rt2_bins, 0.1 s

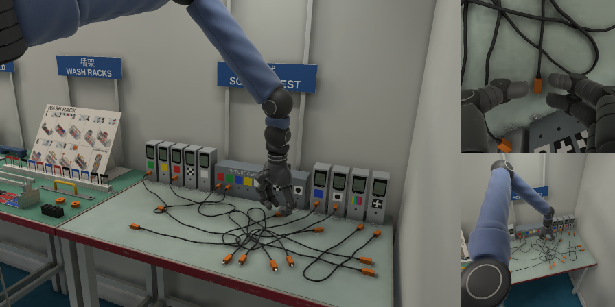R 414 -872 27, 11 -8 -99, 90 44 6, 23, tips 0 -23 159, 15 22 160, -15 22 160. Base. Camera -601 -590 543, 95 -12 -30, -12 -99 2

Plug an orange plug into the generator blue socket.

0 129 128 124 128 128 128 228 128 133 128 128 124 128 128 124 128 128 128 128
